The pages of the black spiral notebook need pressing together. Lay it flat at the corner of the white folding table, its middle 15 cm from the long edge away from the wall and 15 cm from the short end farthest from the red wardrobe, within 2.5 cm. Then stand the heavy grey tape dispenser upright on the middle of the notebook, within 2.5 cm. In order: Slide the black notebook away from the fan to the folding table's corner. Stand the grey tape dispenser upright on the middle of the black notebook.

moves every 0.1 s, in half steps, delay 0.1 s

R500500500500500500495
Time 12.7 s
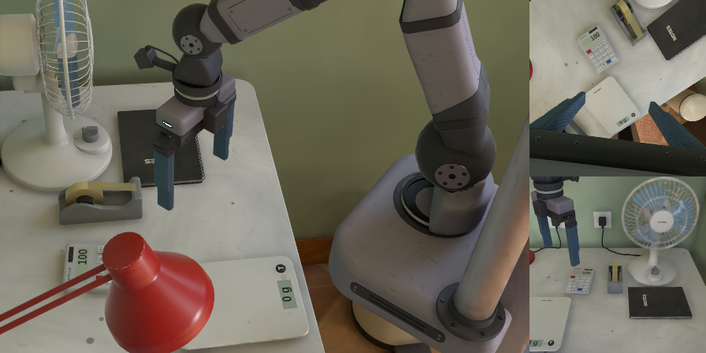C545 R493740481500600500557500582128e554627466

R496506513500498500500
R490516537500496500491
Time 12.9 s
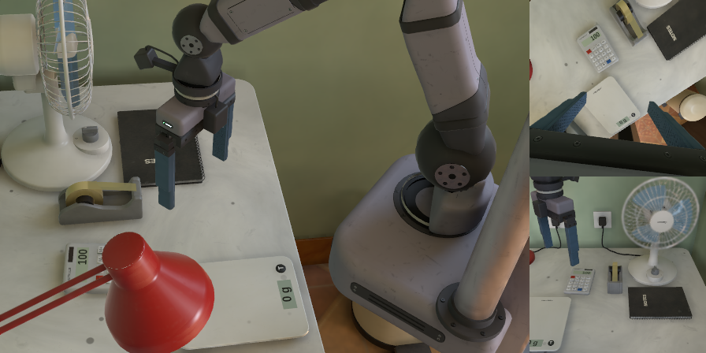C545 R493740481500600500557500582123e554627466

R483528560500492500500
R480536578500488502491
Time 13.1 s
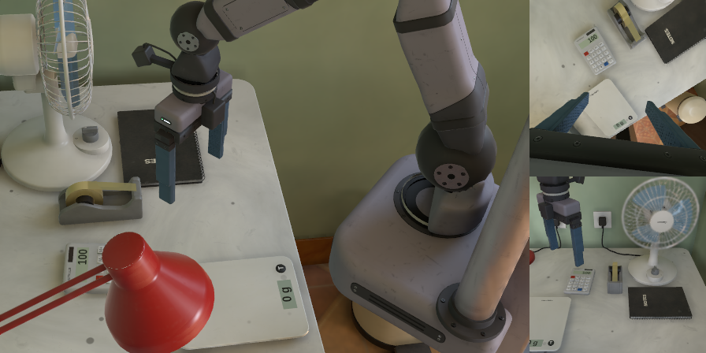C545 R492742486500600500555500583115e553628467

R477540587502488502500
R476542591502488502491
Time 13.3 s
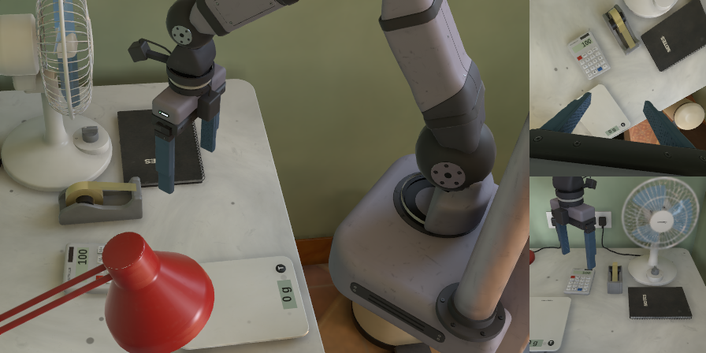C545 R490746495499600500551501586106e549631472

R476542593502486500500
R476542593502486500492
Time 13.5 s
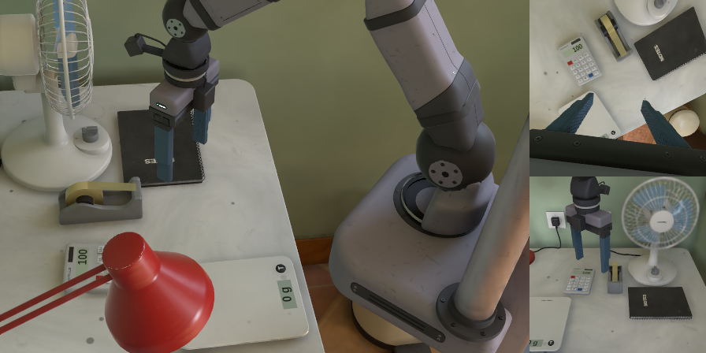C545 R488750502499600500548501588097e544634477

R474542591502488502500
R474542591502488502491
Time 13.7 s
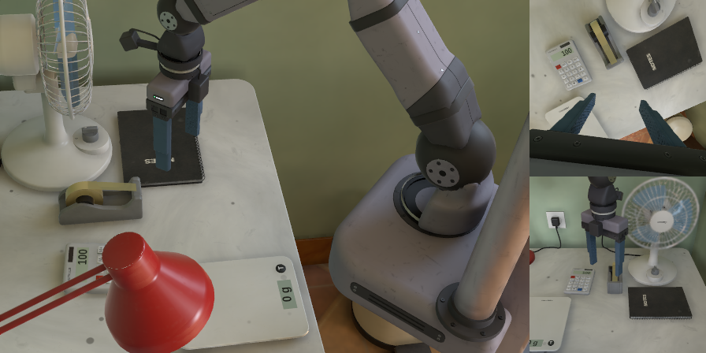C545 R485755515499600500542501591089e540639483

R476542591502488502500
R476542591502488502491
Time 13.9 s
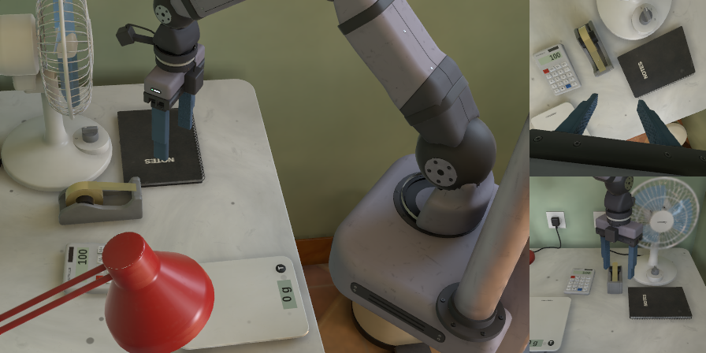C545 R482760525499600500538501592080e536645489

R476546589504488503500
R477554585504486503492
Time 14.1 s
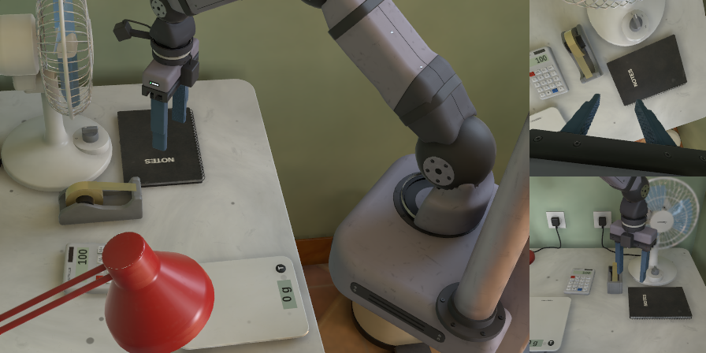C545 R479764534498600500534501594071e533652495

R478562577502486502500
R480568570502488502495
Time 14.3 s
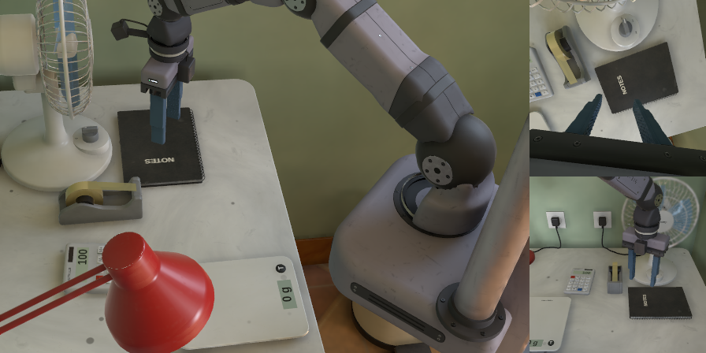C545 R477770543498600500529501596063e531661500

R484562556502490502500
R487550540502492502500
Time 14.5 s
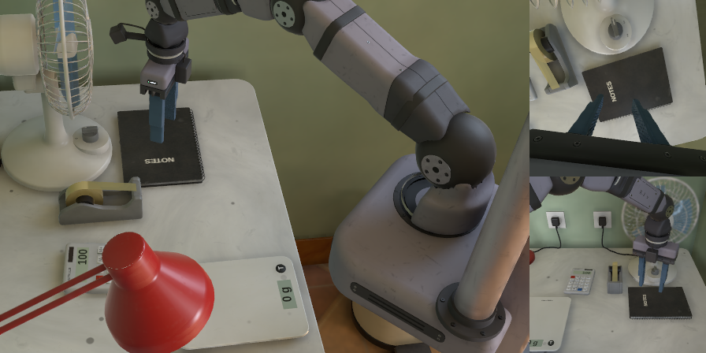C545 R475778550497600500525501597058e529671505

R492532525
R496514510502498500500
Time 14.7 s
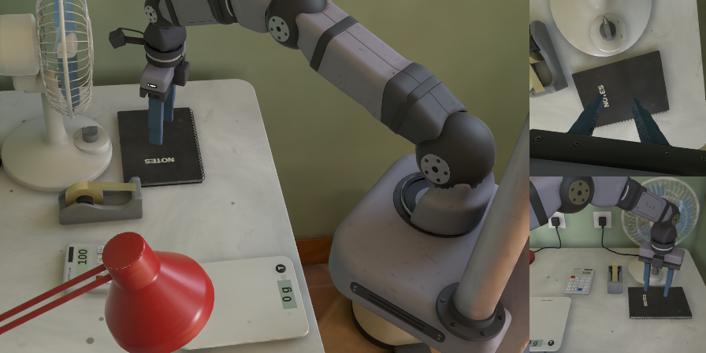C545 R474781554497600500522501597058e528680508

hold
hold
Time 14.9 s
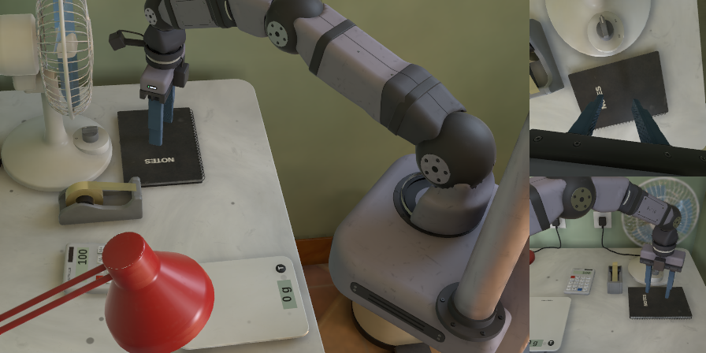C545 R474783555497600500522501598058e528682508

R500502500
R498514502502500502500
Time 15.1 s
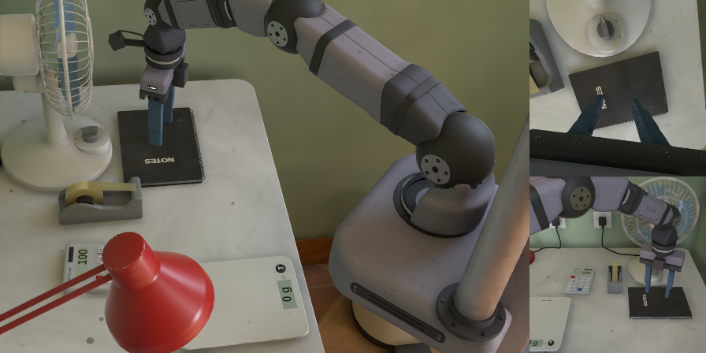C545 R474783555497600500522500598058e528682508

R497528504
R497536504500500502500
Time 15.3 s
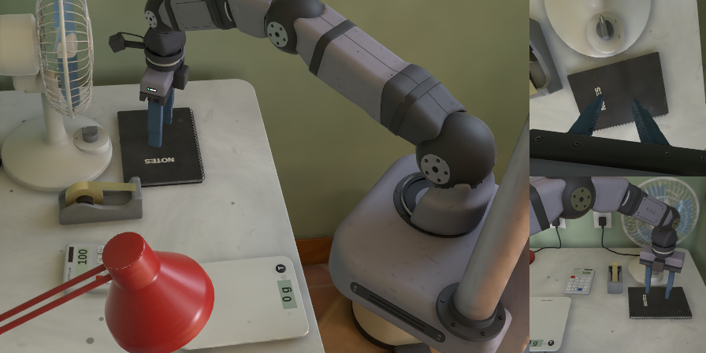C545 R474785555496600501521500598058e528682508

R497536506499500504500
R497534504501500504500
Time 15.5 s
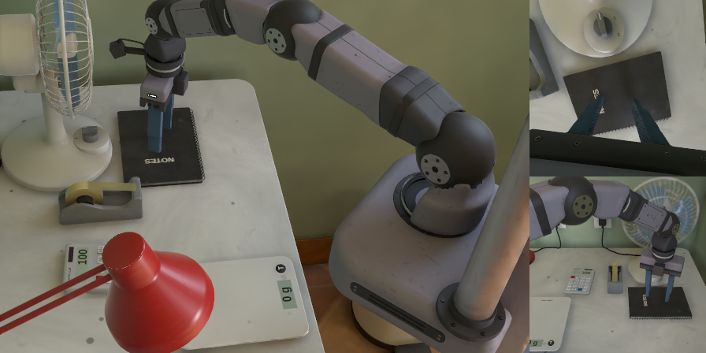C545 R473789556495600501521500598058e528686509

R497530504
R500518502502500502500
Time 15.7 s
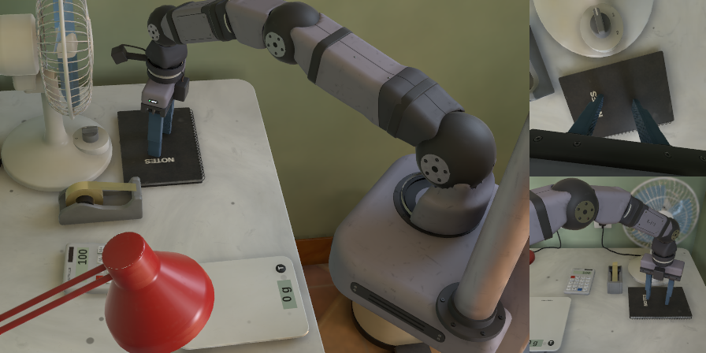C545 R473793556494600501521500598058e528688509

R500512500
hold
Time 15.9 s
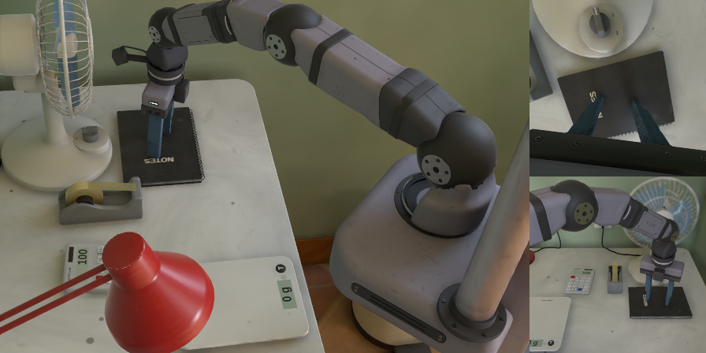C545 R473793556493600502521500598058e528689509

hold
R516512515
R529512531
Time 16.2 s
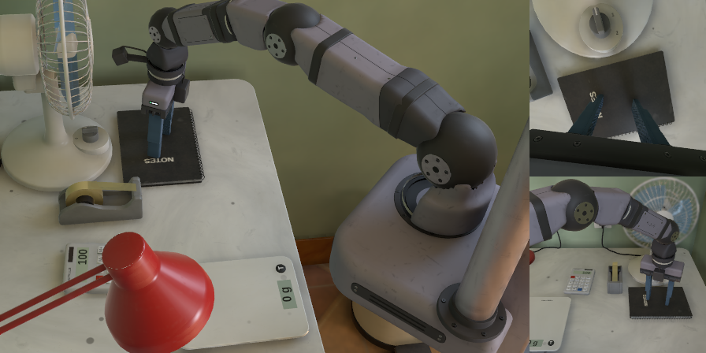C545 R473793556493600502521500598058e528688509

R543512546
R546512549500500502500
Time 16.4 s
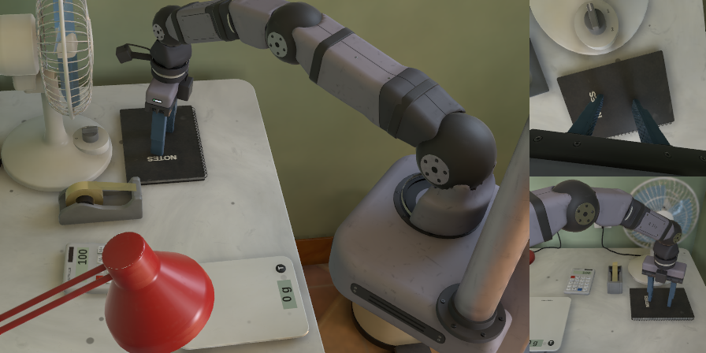C545 R475793559493600502521500598058e529689511

R549512547
R549512545
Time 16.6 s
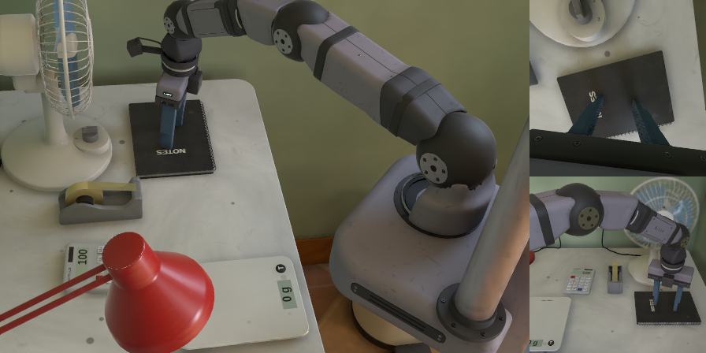C545 R479793564492600502521500598057e532689513

R544512540
R535512532
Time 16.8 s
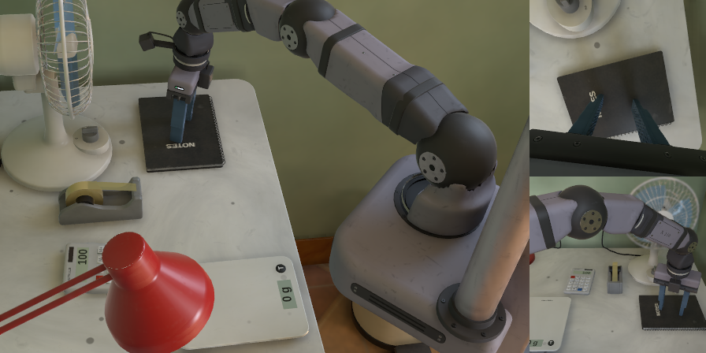C545 R484793569491600502521500598058e535689516

R523512518
hold
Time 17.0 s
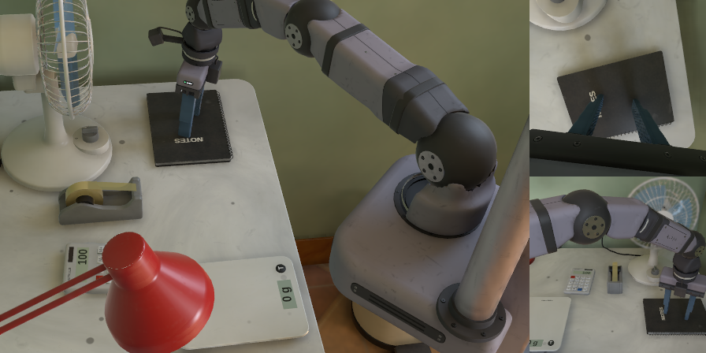C545 R487793573491600502521500598057e536690518

hold
R503486494500500500500
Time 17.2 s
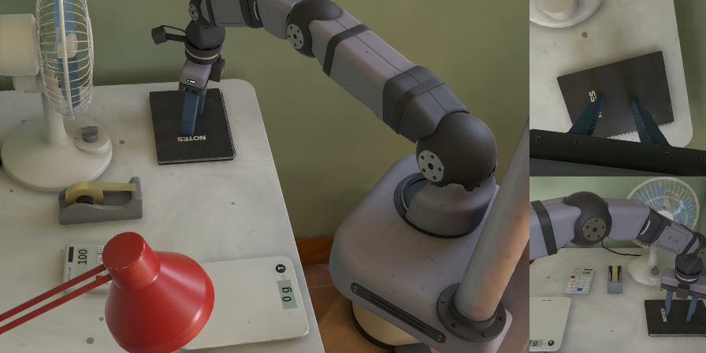C545 R488793573491600502521500598057e537691518

R496458487500498502504
R475434467501492508500
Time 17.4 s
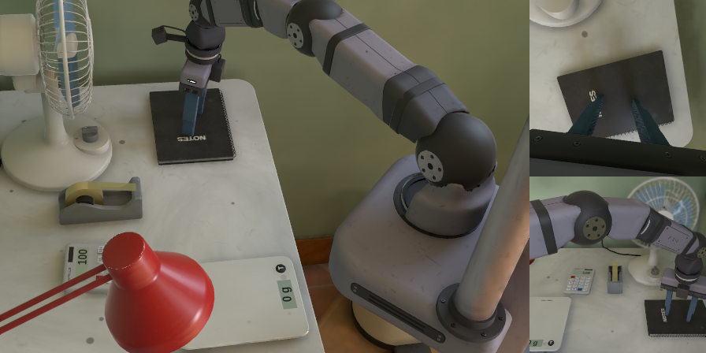C545 R488792573492600502521500598058e537689518

R463432443500488512506
R454438427500486514500
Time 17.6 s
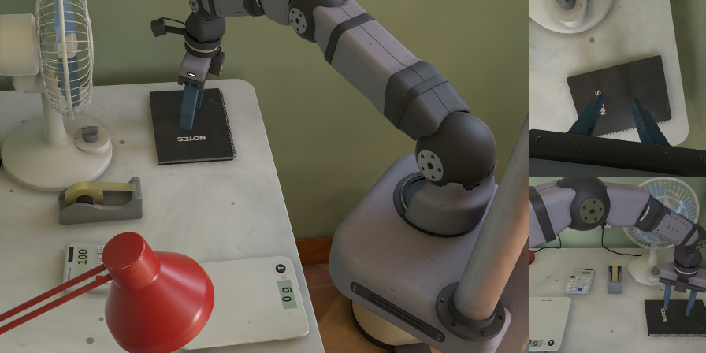C545 R486785570489599502519500598058e537680516

R451450422500484514509
R446464415500482514500
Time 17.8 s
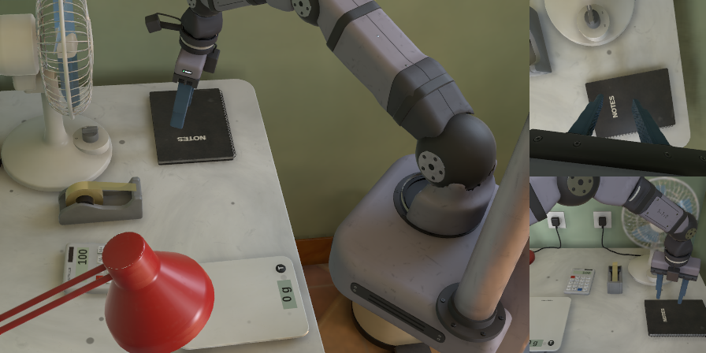C545 R481778562483599502514501599058e536671512

R444478413499482516503
R442490411499484516500
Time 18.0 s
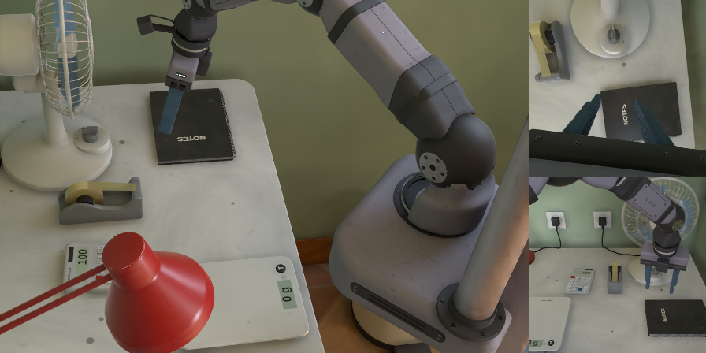C545 R476774553478598501507501600067e536664508

R444498411497484516500
R443502409497484516500
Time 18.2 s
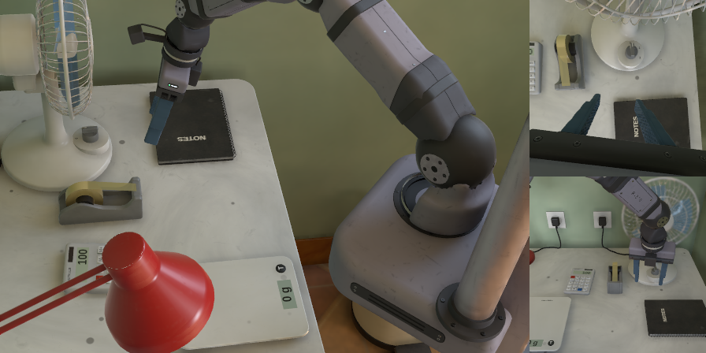C545 R469773544472596499501501600070e534660503

R442502411500486514505
R444502411500486514500
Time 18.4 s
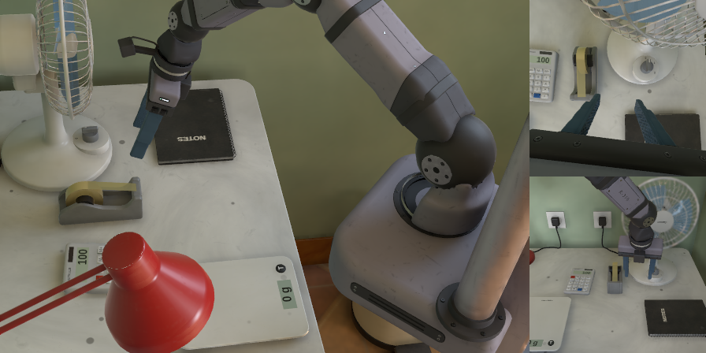C545 R463773534467594497495502600070e532658500

R450502416500486514500
R459502434500488512500
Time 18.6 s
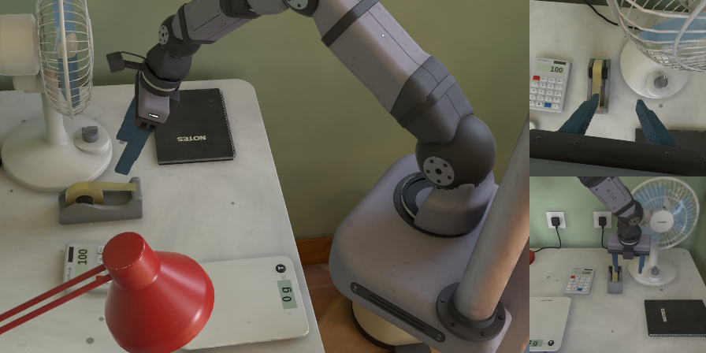C545 R457774525463593495490501599075e530657496

R470502452501490508500
R484500475
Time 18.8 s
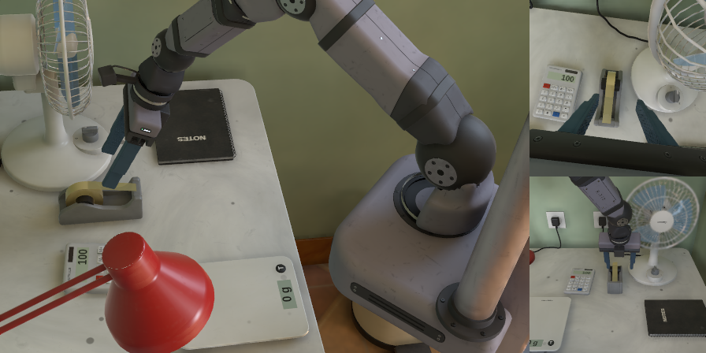C545 R453774518459591494486500599075e528657493

R495500491
R500500500498500502500
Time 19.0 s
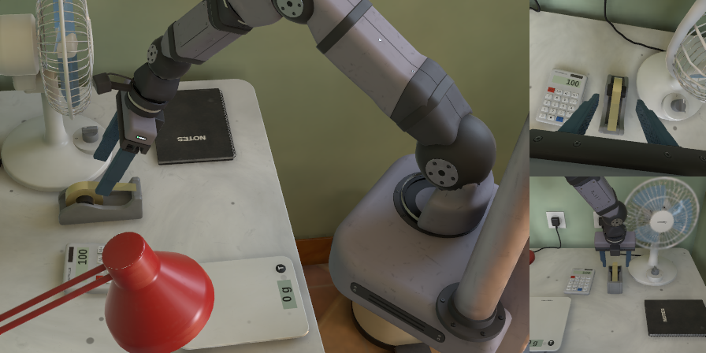C545 R451774514458590493483499598075e528657491

R500500500
hold
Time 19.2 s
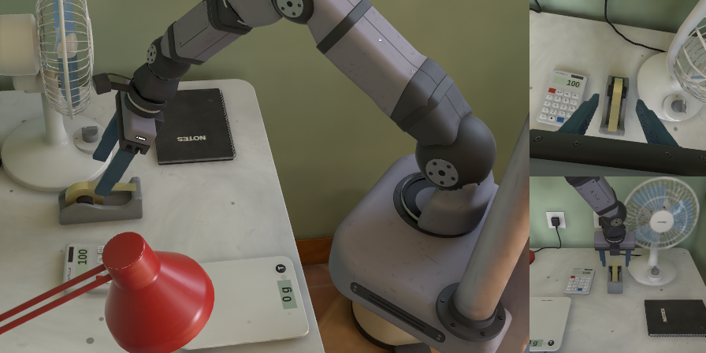C545 R450774514457590493483500598075e528657492

R500504500
R498528498500498500500
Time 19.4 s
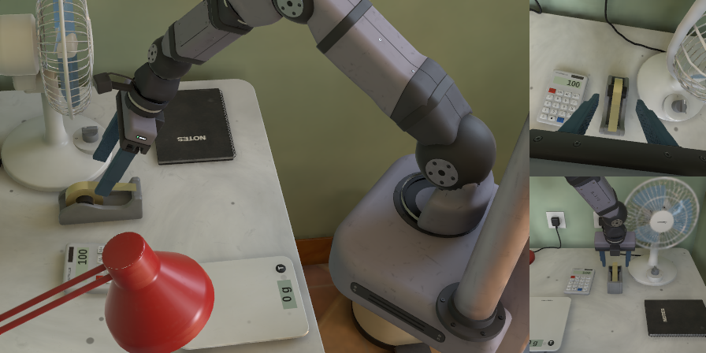C545 R450774514457590492483500598075e528657492

R499554496
R499566496500498500500
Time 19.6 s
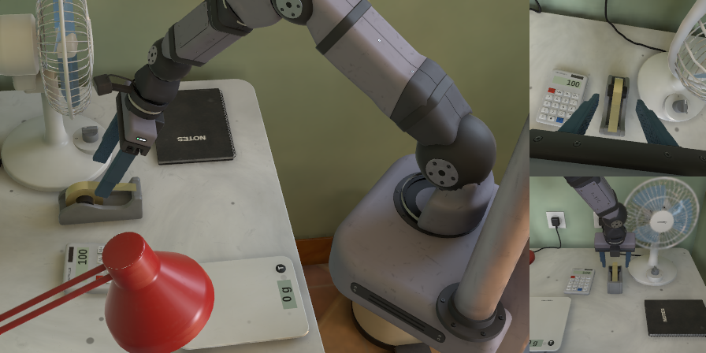C545 R450776513457590492482500598075e527659492

R500564498
R502554498
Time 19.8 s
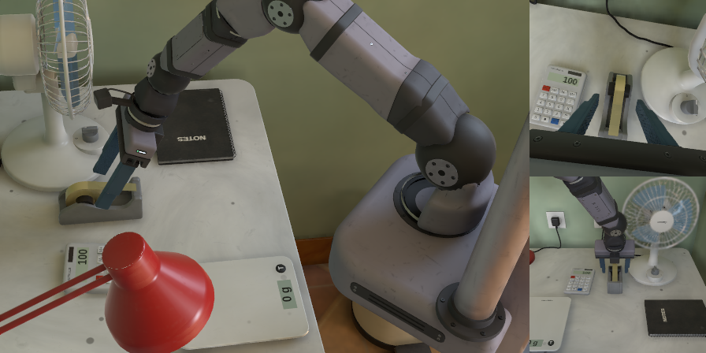C545 R450782513457590492482500598075e525663493

R502542500
R500522500
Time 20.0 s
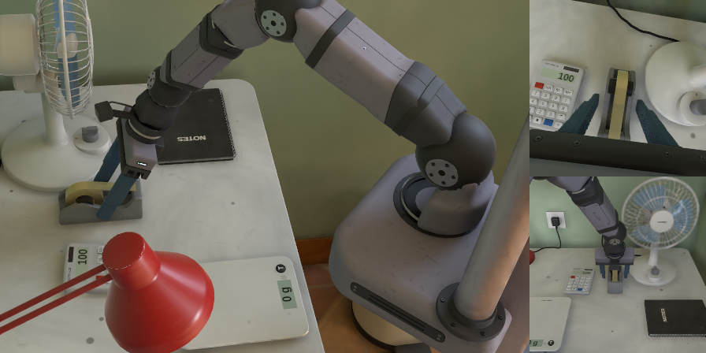C545 R450788513457590491481501598075e523668494

hold
R500500500
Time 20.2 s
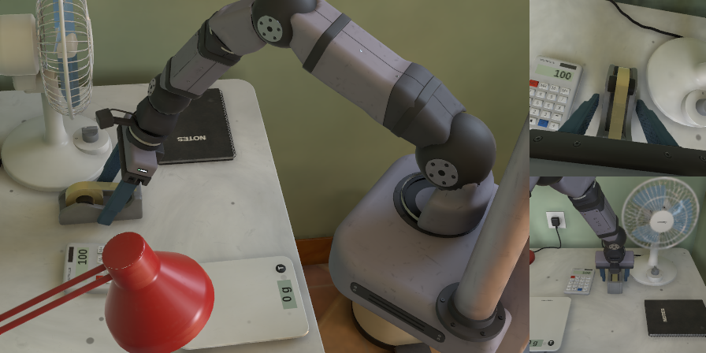C545 R450792513457590491481500598075e522670495

hold
R500500500500500500460
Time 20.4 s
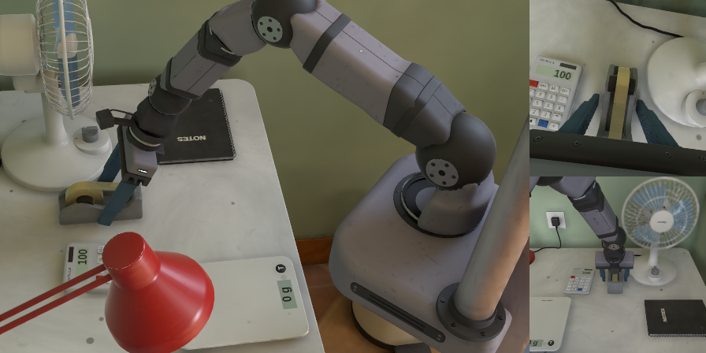C545 R450792513457590492481500598075e522670495

R500500500500500500460
R500500500500500500460
